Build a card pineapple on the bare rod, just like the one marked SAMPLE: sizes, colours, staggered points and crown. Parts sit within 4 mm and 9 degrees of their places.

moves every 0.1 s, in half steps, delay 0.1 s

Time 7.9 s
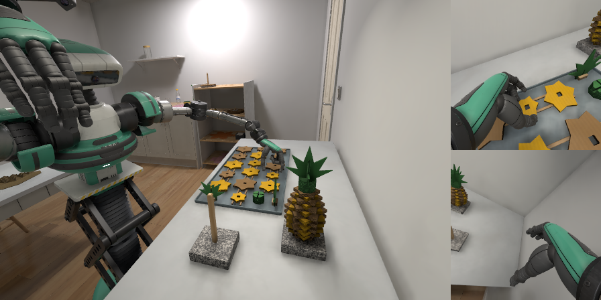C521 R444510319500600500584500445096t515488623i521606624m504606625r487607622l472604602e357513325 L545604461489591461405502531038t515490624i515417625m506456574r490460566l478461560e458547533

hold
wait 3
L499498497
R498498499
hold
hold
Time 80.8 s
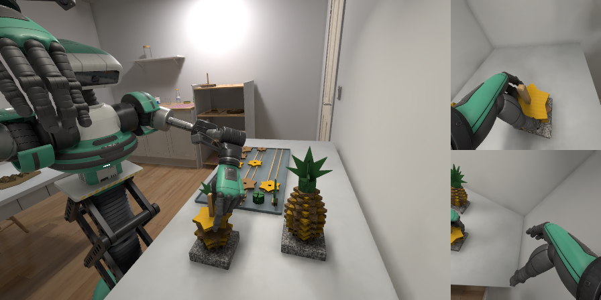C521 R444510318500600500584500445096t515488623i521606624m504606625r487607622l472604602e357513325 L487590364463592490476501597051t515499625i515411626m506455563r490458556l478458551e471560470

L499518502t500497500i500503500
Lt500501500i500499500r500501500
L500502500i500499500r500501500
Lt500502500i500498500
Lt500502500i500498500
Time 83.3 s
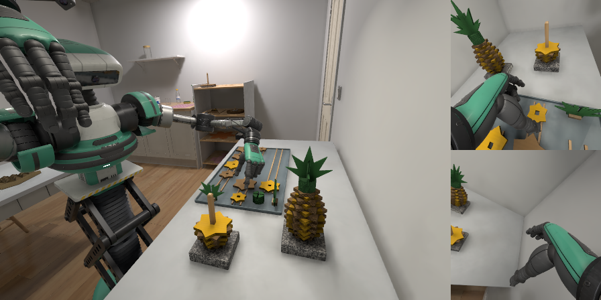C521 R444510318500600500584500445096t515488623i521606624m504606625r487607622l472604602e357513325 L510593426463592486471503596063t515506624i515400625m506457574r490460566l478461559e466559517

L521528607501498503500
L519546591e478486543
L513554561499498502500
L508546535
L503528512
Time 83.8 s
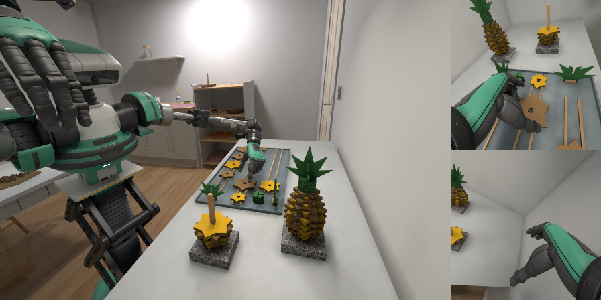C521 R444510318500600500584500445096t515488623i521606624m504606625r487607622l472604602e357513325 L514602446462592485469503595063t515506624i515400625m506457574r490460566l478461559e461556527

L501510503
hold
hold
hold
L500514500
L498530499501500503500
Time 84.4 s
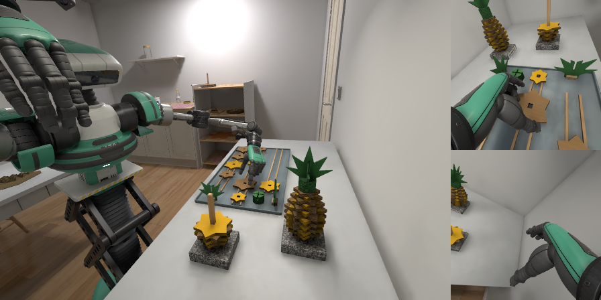C521 R444510318500600500584500445096t515488623i521606624m504606625r487607622l472604602e357513325 L514604446463592485470503595063t515506624i515400625m506457574r490460566l478461559e461557526

L497538501
L500532500t500495500i500504500
L500520500t500493500i500506500
Lt500493500
L500502500t500493500i500505500
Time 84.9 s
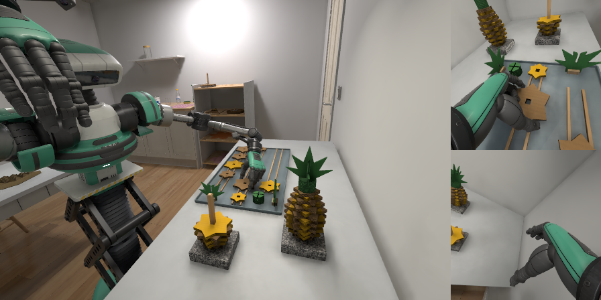C521 R444510318500600500584500445096t515488623i521606624m504606625r487607622l472604602e357513325 L514611446461591486470502595054t515500624i515406625m506457574r490460566l478461559e461560525

Lt500493500i500505500
Lt500493500i500506500
Li500504501
Lt500490501i500508501m500500498r500500498l501499499
Lt500486501i501512501m500500497r500500497l501499497
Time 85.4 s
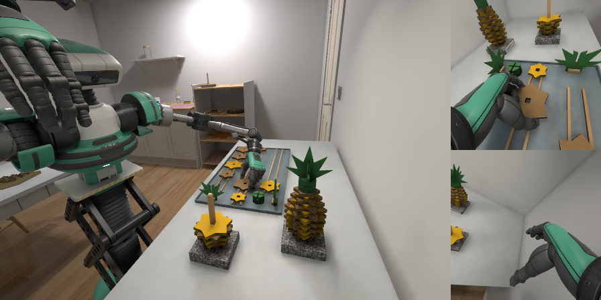C521 R444510318500600500584500445096t515488623i521606624m504606625r487607622l472604602e357513325 L514611446461591486470502595049t516497624i515408625m506457574r490460566l479461559e461560525

L500498500m500500497
L500494500i500513501m500500497r500500497
L500480500t499487500m500500497r500500497l500500498
L498466499500498500500m500500497l500500498
L496458498500490500500m500500497r500500497l500499498
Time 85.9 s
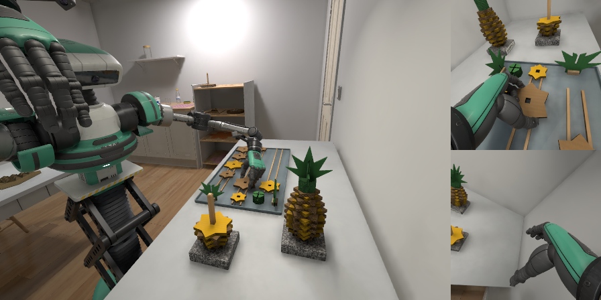C521 R444510318500600500584500445096t515488623i521606624m504606625r487607622l472604602e357513325 L514608446461591486469502595048t515495625i515408626m506457569r490460561l479460555e461558526

L494458493500482500500
L490454484500472500500m500500497r500499497l500499498
L483450470500466500500
L475454455500462500500m500500497r500499498l500499498
L468460445500462500500
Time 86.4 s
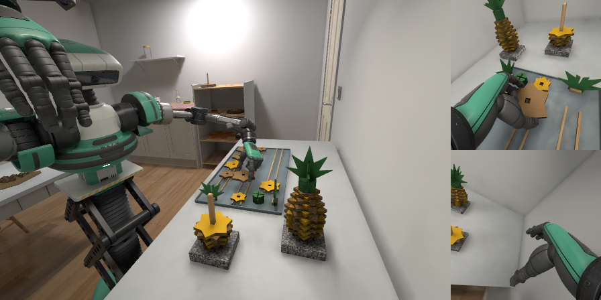C521 R444510318500600500584500445096t515488623i521606624m504606625r487607622l472604602e357513325 L511597440466591477448502585048t515495625i514408626m506456565r490459558l478459552e458552532

L466464440500460500500
L467464438500460500500m500499499r500499499l500500499
L465464437499460502500
L465464437499460502500
L465464437500460500500
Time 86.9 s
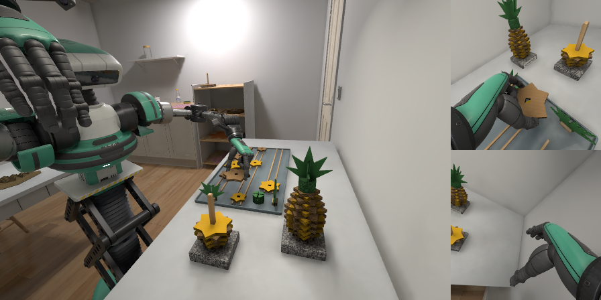C521 R444510318500600500584500445096t515488623i521606624m504606625r487607622l472604602e357513325 L503588424475591467422502563049t515495625i514408626m506456563r490458556l478459551e458550532

L465466437500460500500
L465466437500460500500e530520450
L467464438500460500500
L468462436501460498500
L466464436501460498500
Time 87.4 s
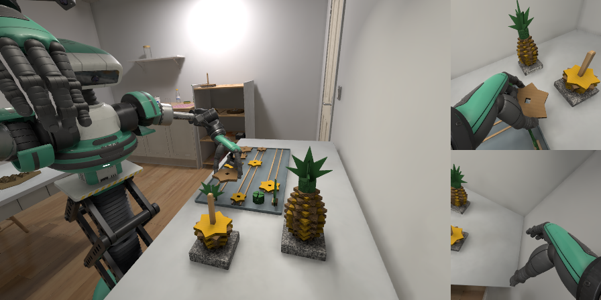C521 R444510318500600500584500445096t515488623i521606624m504606625r487607622l472604602e357513325 L495579409488591461406502533049t514495625i514408626m506456563r490458556l478459551e466556518

L466464436500460500500
L466464436500460500500
L465466437502460501500
L465466437503462499500
L467466438501462498500e510486379
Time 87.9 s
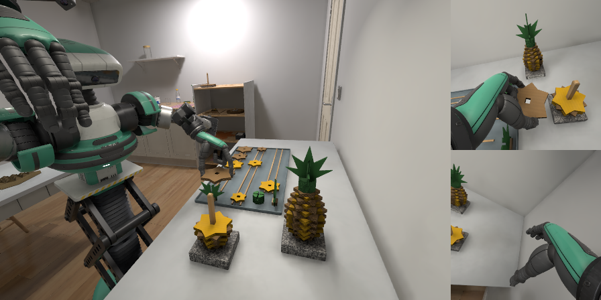C521 R444510318500600500584500445096t515488623i521606624m504606625r487607622l472604602e357513325 L487571393502591459400501499049t514495625i514408626m506456563r490458556l478459551e473560490

L469468444501466498500
L477474456500472500500
L484482468500480500500
L492492485
hold
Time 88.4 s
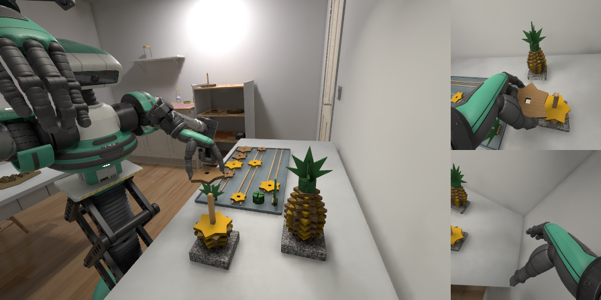C521 R444510318500600500584500445096t515488623i521606624m504606625r487607622l472604602e357513325 L482565382511591460403502478049t514495625i514408626m506456563r490458556l478459551e472556471

hold
L500498500500500500500
hold
hold
L501500487
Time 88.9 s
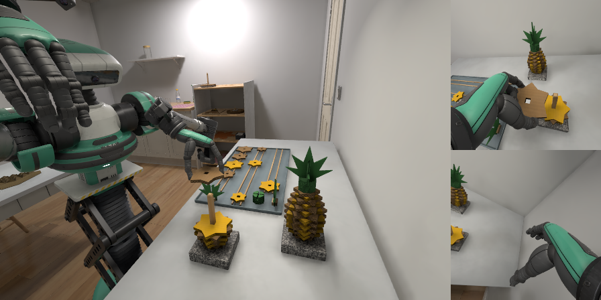C521 R444510318500600500584500445096t515488623i521606624m504606625r487607622l472604602e357513325 L482565382511591460403502478049t514495625i514408626m506456563r490458556l478459551e472556471

L504500473
L509500453500498500500
L510500441
L510502436
L509500443
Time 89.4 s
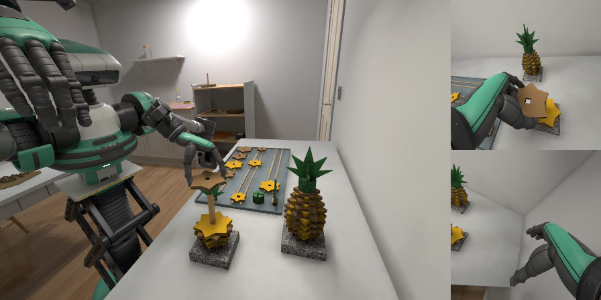C521 R444510318500600500584500445096t515488623i521606624m504606625r487607622l472604602e357513325 L484565371511591461403502477049t514495625i514408626m506456563r490458556l478459551e470555461

L507500457498498499500
L505500471
L502506486
L503514495
L500520500e502502505
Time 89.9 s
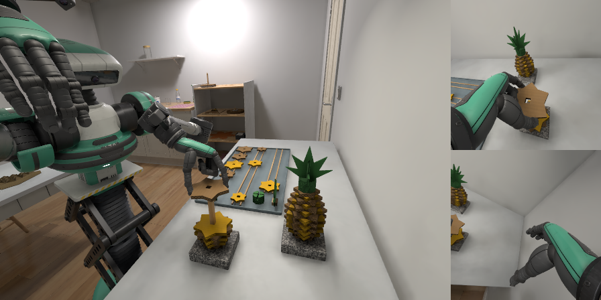C521 R444510318500600500584500445096t515488623i521606624m504606625r487607622l472604602e357513325 L486567364511591461403502476049t514495625i514408626m506456563r490458556l478459551e468554455

L500522500
L499528502
L499540502
L500556500
L500566500
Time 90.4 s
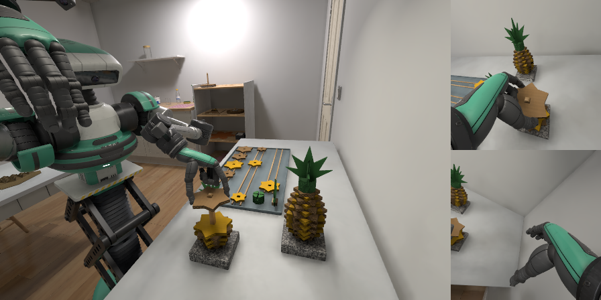C521 R444510318500600500584500445096t515488623i521606624m504606625r487607622l472604602e357513325 L486576364512591460403502476048t514495625i514408626m506456563r490458556l478459551e468558458

L498568499
L498560499
L500544500
L500532500t501491500i502510501e500508504
L500516500t500497500i500503500
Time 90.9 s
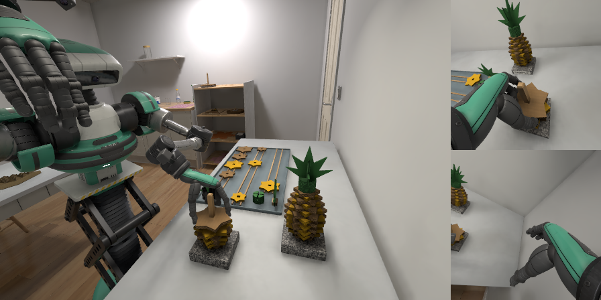C521 R444510318500600500584500445096t515488623i521606624m504606625r487607622l472604602e357513325 L486589364512591461403502476049t514495625i514408626m506456563r490458556l478459551e466564460

L498508499t500501500i500499500
Lt500501500i499499500
Lt500502500i500498500
Lt500503500i500498500
Lt500508500i500495500m500500502r500501501l500501501
